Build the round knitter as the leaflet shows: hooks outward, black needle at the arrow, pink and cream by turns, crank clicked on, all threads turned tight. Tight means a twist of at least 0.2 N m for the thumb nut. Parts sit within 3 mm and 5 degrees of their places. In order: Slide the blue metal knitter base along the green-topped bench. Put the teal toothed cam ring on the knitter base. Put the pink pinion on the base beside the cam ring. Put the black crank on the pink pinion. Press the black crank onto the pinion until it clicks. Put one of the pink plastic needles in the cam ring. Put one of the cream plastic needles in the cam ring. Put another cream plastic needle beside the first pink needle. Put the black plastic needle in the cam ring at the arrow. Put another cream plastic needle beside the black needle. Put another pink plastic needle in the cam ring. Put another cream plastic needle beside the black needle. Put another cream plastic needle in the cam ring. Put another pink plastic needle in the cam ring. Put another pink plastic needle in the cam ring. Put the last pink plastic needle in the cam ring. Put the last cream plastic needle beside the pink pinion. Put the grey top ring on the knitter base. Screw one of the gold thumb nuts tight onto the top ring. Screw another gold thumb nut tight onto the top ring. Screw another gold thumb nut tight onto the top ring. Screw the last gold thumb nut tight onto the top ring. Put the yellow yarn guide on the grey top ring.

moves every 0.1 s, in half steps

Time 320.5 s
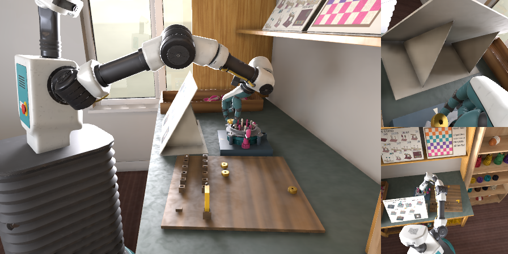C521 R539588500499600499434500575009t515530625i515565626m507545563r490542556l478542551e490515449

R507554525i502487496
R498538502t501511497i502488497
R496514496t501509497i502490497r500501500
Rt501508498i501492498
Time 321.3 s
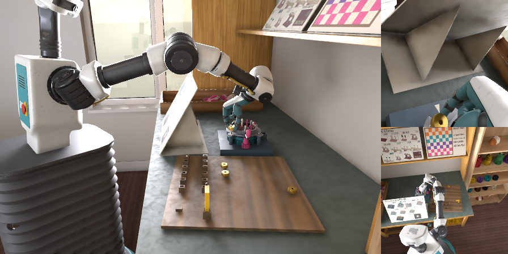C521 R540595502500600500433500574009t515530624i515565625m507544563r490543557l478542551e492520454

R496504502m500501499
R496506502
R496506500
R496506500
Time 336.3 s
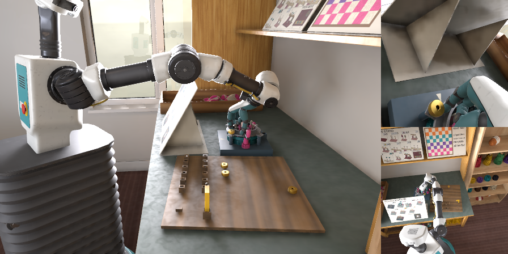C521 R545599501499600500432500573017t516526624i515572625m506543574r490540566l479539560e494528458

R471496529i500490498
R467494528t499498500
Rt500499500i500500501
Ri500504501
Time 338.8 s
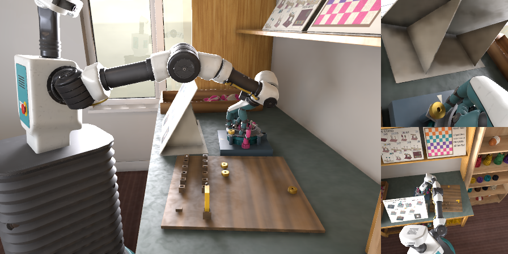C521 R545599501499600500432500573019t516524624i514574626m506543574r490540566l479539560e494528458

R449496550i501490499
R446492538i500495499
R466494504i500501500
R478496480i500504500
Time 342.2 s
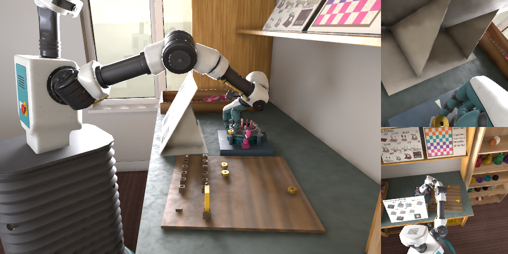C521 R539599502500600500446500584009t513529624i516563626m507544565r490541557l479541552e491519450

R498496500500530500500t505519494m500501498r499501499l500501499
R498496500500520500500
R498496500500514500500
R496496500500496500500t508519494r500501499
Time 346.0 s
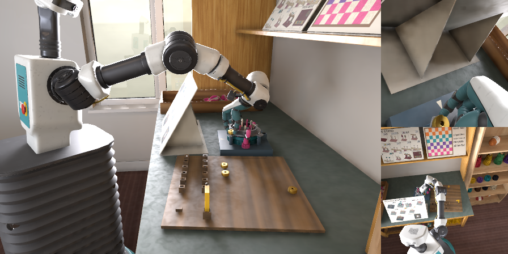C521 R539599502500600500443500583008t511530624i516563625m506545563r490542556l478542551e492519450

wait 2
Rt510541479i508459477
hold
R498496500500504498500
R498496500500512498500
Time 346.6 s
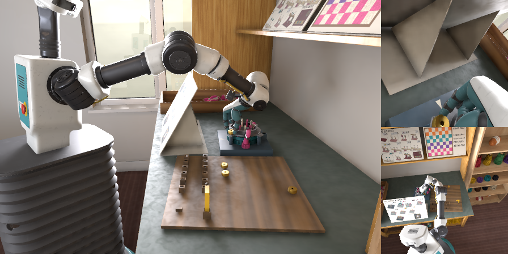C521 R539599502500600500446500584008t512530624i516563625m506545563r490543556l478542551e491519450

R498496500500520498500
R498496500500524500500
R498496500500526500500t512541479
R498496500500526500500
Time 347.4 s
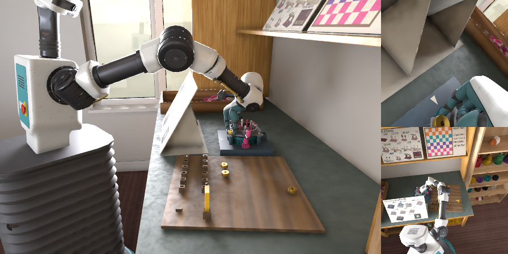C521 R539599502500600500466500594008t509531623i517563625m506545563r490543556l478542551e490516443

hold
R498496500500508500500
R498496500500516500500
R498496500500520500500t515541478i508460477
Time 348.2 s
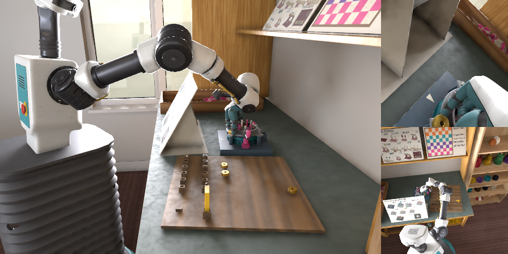C521 R539599502500600500482500598008t512530624i516563625m506545563r490543556l478542551e488515438

hold
R498496500500502500500t515542478i508460478
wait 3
R496496500500508500500
R496496500500512500500t516541477i508461478
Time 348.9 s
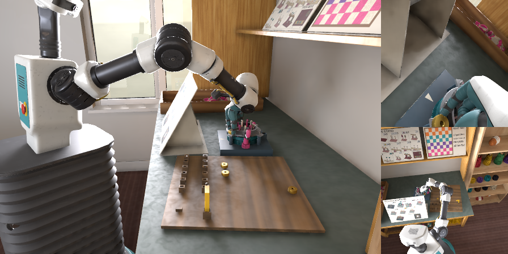C521 R539599502500600500486500599008t512530624i516563625m506545563r490543556l478542551e488515437

hold
hold
hold
Rt508523492i503478492
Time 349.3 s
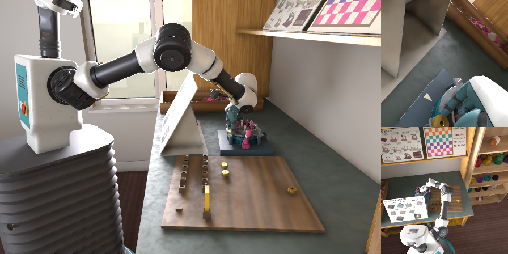C521 R539599502500600500489500599008t514530624i516563625m506545563r490543556l478542551e488515436

R496496500500496500500t499500500i501500500
R498496498500472500500t499498500i500502500
R498496498500446498500t500497500i501504500
R498496500498430498500t501493500i500506500m500499503r500499502l500499501
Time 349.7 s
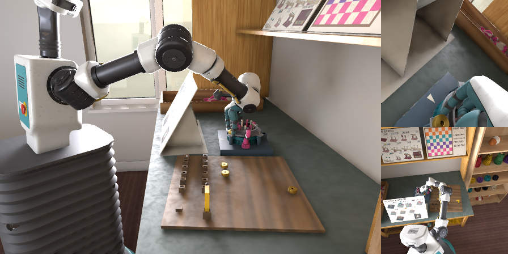C521 R539599502500600500472500596013t513528624i516567626m506545563r490543556l478542551e489516441

R496496502498430500500t501494500i500506500m500499507r500498505l501498505
R496496502500452500500t501497500i499503500m500498507r500499504l500499504
Rt501500500i499500500m500500506r500498506l501498504
R496496498500496500500m500500505r500499505l500499504
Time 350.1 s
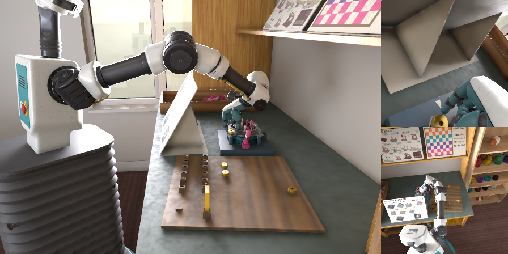C521 R539599502501600500442500582019t514523624i515571626m506543570r490541561l478540555e492519450

Rm500500502l501499504
Ri500499500m500500502r500500502
Rr500500502
hold
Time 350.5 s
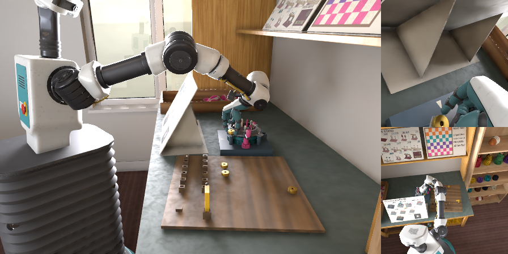C521 R539599502500600500442500582018t514523624i515570626m507543573r490541566l479539559e492519451

Rt501505501i500493500m500500501l500500501
Rt501511501i501488500
Rt500511500i500493500
Rt500501499
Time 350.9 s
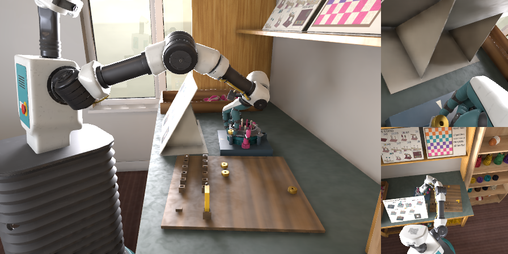C521 R539599502500600500442500582010t515528626i515565626m507543574r490541566l479539560e492519451

Rt502516494i503482493m500501499r500500498l500501499
Rt504531487i506468485m500500497r500500497l501500497
Rt506542479i509459476
Rt506542479m500500497r500500497l501501497
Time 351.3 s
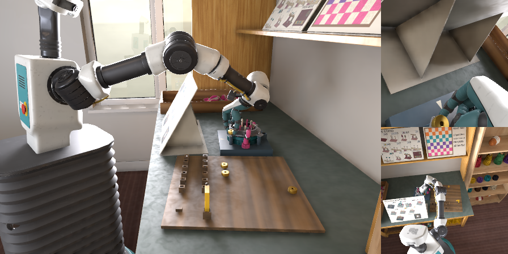C521 R539599502500600500442500582008t514529624i516562625m507543571r490541563l479539557e492519451

Ri508460477m500500497r500500497l501500497
Rt507542479m500500497l501500498
Rm500500497r500500497l500500498
hold
R496496500500506500500i508459476m500500497r500501497l500500498
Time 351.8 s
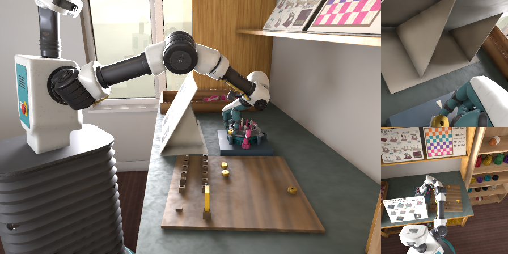C521 R539599502500600500442500582008t514530624i516563625m507544567r490540560l479539554e492519451

R498496500500514500500
R498496498500522500500m500500497r500501498l500501498
R498496498500524500500
R498496500500524498500m500501498r499501498
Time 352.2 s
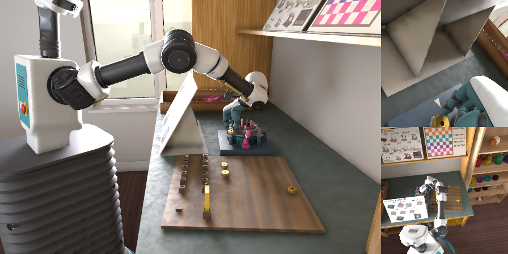C521 R539599502500600500450500587008t512530624i516563625m507544565r490541558l479540552e491518447

R498496500500524498500
R498494500500520498500t511541478r500501499l500501499
R500494500500512500500
hold
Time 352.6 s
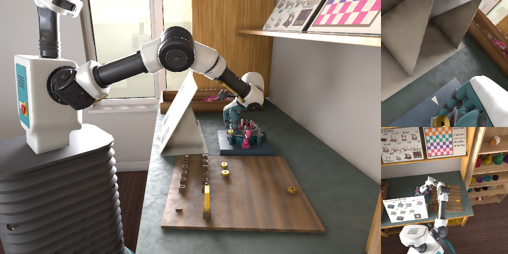C521 R539599502500600500463500593008t510530623i517563625m507545563r490542556l478541551e490517444

Rt514541479i507459477l500501500
hold
R500494500500502498500
R498496500500510498500t514540480i507460478
R498496500500520498500
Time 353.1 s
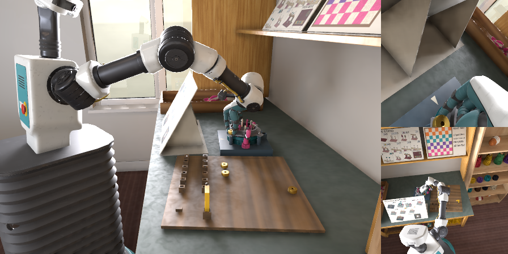C521 R539599502500600500467500594008t510530624i517563625m507545563r490543556l478542551e490516443

R500494500500526500500t515539480i507461479
R496496498500524500500
R494494499500516500500t514539481i508462480
hold
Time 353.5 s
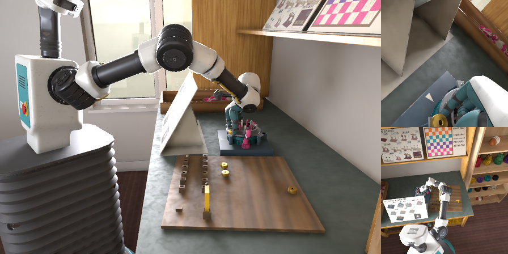C521 R540599502500600500479500598008t512530624i515563625m507545563r490543556l478542551e489515439

hold
R492496499500508500500t514538481i508463480
R492496499500512500500
R492494499500510500500
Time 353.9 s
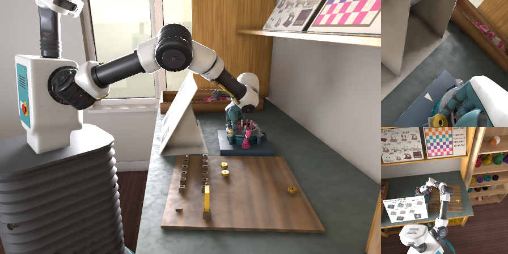C521 R540599502501600500484500599008t512530624i515563625m507545563r490543556l478542551e488515438

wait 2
Rt513539480
hold
R494496499500506500500
R494496499500512500500
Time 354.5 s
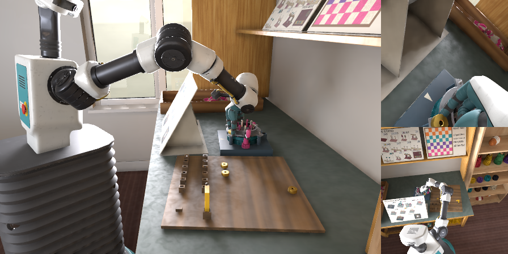C521 R540599502501600500487500599008t515530624i515563625m507545563r490543556l478542551e488515437

R494496499500514500500
hold
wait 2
Rt507522493i504479493
Rt500501500i500500501
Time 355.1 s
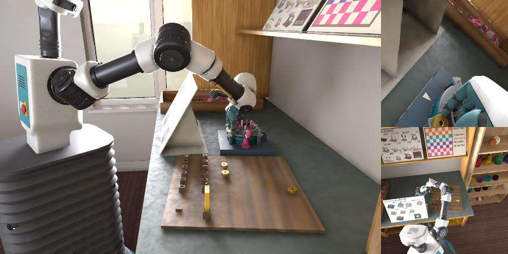C521 R540599502501600500491500600009t514529624i517563626m507545563r490543556l478542551e487515436

Rt500498500i499502500
Rt500496499i498504499
Rt501492500i499507499m500500502r500499502l500499501
R498496500t501493500i499508499m500500506r500497503l501498505
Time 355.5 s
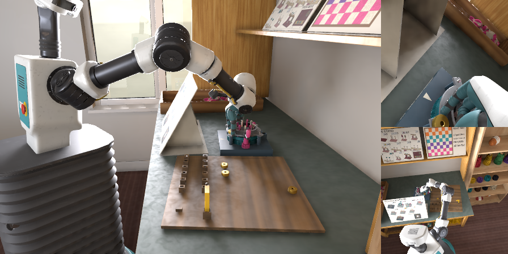C521 R539599502501600500492500600018t514523624i515570625m507544564r490542557l478541551e487515435

Rt501497501i500503500m500498507r500498506l500499503
Rm499499507r500499504l501498506
Rm499500505r500500503
Rt500501500m500500502r500500502
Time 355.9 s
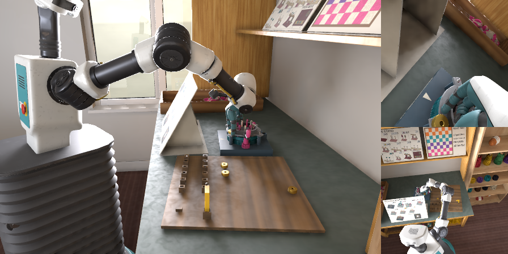C521 R539599502501600500492500600020t515522625i515572625m506543572r490540562l479539558e487515436

Rm500500502r500500502l500500502
Rr500500502
Rr500500502
R496494500t500499500i500501500r500500502
R496480500
R496460498
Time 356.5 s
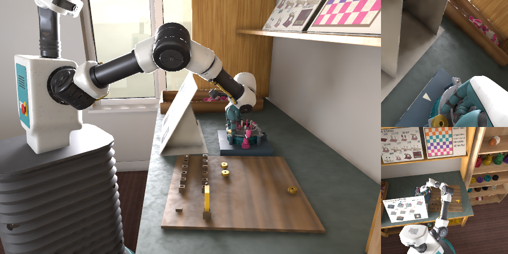C521 R539598502501600500492500600020t515522625i515572625m506543574r490540566l478539559e487514435

R491434493500490500500
R482422484500476500500
R473436471500456500500
R465466460498442500500
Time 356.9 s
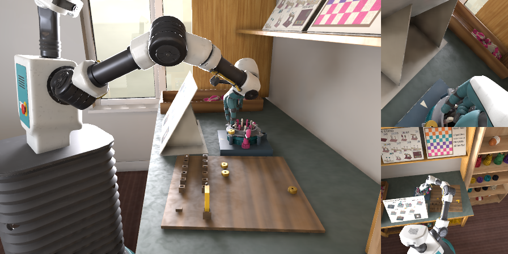C521 R537586499501600500477500597021t515521625i515572625m506543574r490540566l479539559e485511433

R464488450498434502500
R466496443498432502500
R469498439500432502500
R471498435500430500500
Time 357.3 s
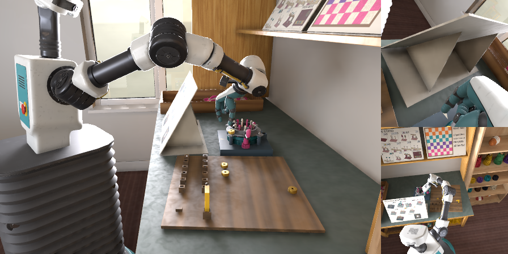C521 R531585489500600500438500578021t515521625i515572625m506543574r490540566l479539559e485512432

R477498432498430500500
R482498430498430500500
R488498427498432502500
R492502424498432502500
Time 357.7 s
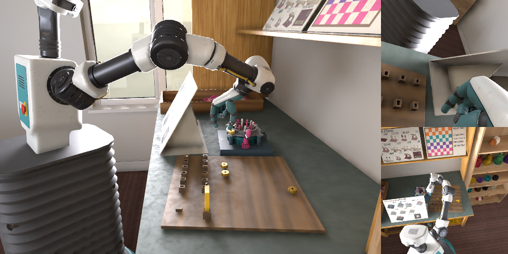C521 R528585475501600501410500543021t515521625i515572625m506543574r490540566l479539559e486513433

R496520428498436500500
R501544436498442500500
R501578458498462500500
R498602482
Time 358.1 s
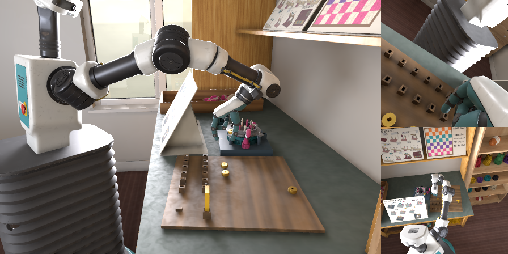C521 R528593463500600500400500508021t515521625i515572625m506543574r490540566l479539559e488517434

R496600496
R496580500
R498544500
hold
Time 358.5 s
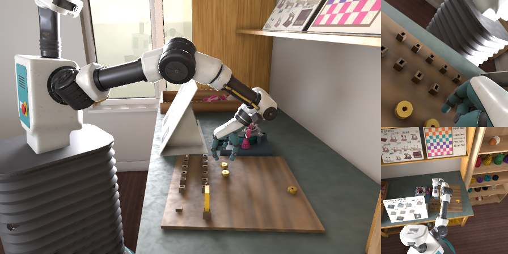C521 R528609463500600499400500506021t515521625i515572625m506543574r490540566l479539559e491524438

hold
hold
R496506500
R496518502
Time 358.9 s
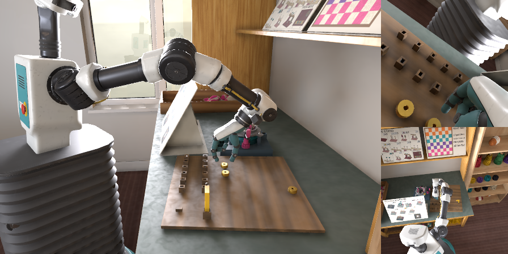C521 R528610463500600500400500506021t515521625i515572625m506543574r490540566l479539559e491524438

R496526502
R498522500
R498512498
hold
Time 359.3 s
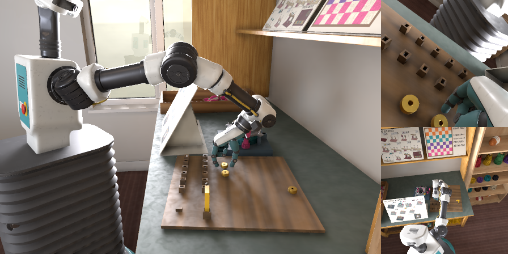C521 R528615463500600500400500506021t515521625i515572625m506543574r490540566l479539559e492526439

R496496500
hold
hold
Rt500506500i500490500
hold
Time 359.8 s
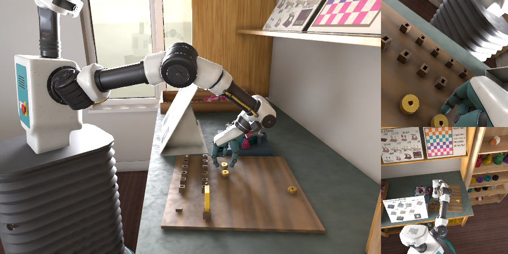C521 R528615463500600500400500506016t515524625i515568626m506543574r490540566l479539559e492526439

Rt500506500i500494500
Rt500505500i500496500
Rt500503499i500495499
Rt501507498i501491498m500500498r500500498l500500498
Rt501510497i502489496m500500497r500500497l501500497
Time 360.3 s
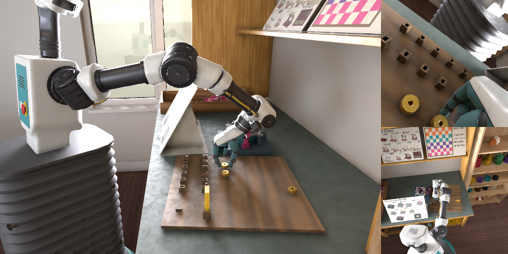C521 R528615463500600500400500506011t515527624i515564626m506543573r490540565l478539558e492526439

Rm500500497
Rt501512497i502489497m500500497r500500497l501501497
R496496500t501510498i501491498m500500497r500500497
Rt500506499i500495499m500500497l500500498
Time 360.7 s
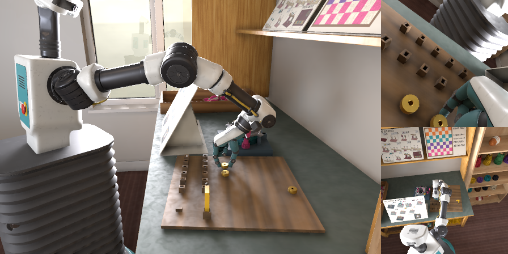C521 R528615463500600500400500506010t515527624i516563625m506543569r491540561l479540555e492526439

Ri500494499m500500497r500501498l500500498
Rm500501498l500501499
R496492500r499501499
R496466500
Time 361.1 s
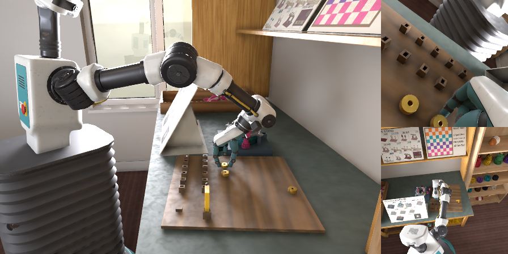C521 R528614463500600500400500506011t515527624i515564626m506544566r490541559l479541554e492526439

R496436500
R498402500
R496386500
R498380500
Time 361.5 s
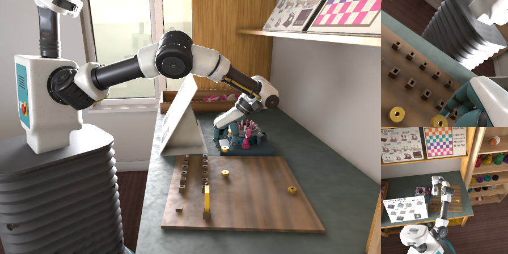C521 R528596463501600500400501506011t515527624i515564626m506544566r490541559l479541554e489519435

R496392498t501507499i501492498r500501500
R498430500t501509498i501491497m500500499r500501499
R496470500t501510498i501490497m500500498r500501498l500500499
Rt501509498i501492498l500501498
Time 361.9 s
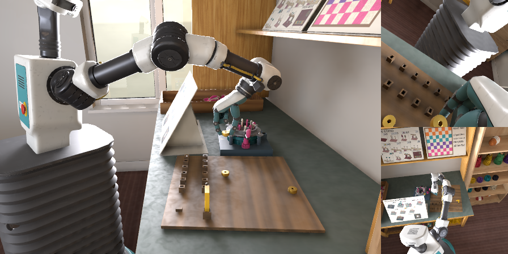C521 R528585463500600500400500506011t515527625i515563626m506544565r490542558l478541553e486514434

Rt501506499i501495499l500500499
Rm500500501r500500501
Ri501494498l500499501 B502500500
Rm500500502 B509501501
